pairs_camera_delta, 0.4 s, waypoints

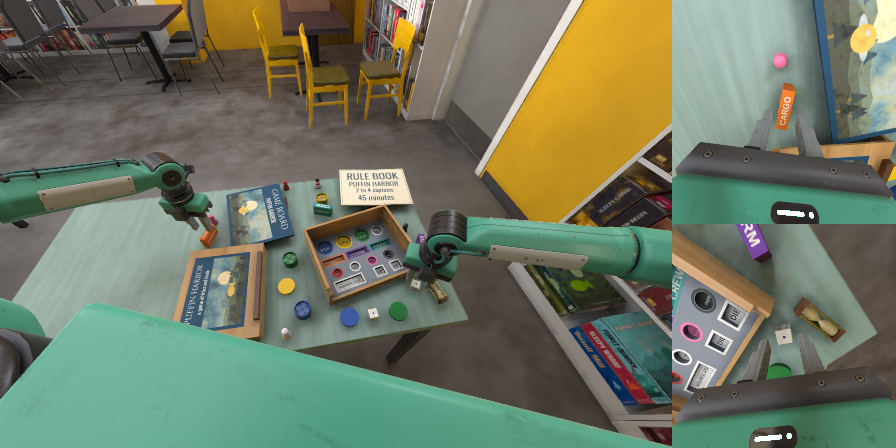R 219 148 641, 0 62 78, 92 31 -24, 38. L -401 7 725, 0 62 78, 99 9 -7, 32. Base. Camera 641, 0 -62 -78

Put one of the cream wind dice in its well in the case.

R: position x=+1 y=+13 z=+17 rotation rx=-0.1 ry=+0.1 rz=+0.1 | L: position x=+0 y=+0 z=+0 | base forward=+0 left=+0 turn_left=+0.0
